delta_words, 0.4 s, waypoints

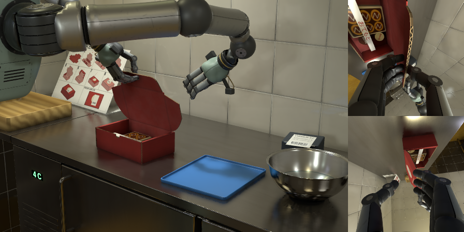R 72 389 1665, -57 67 48, -68 -5 -73, 33, tips 0 -26 145, 23 24 147, 0 25 147, -23 24 147. L -135 366 1763, 70 70 14, 53 -63 57, 0, tips 0 6 140, 23 -11 145, 0 -11 144, -23 -10 144. Base. Camera 632, 0 28 96, 100 0 0

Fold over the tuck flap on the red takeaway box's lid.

R right 0 open 1t500500500i500500500m500500500r500500500 L down 3 tipaway 5 tipright 5t500488494i500509497m500508498r500507497 B500500500
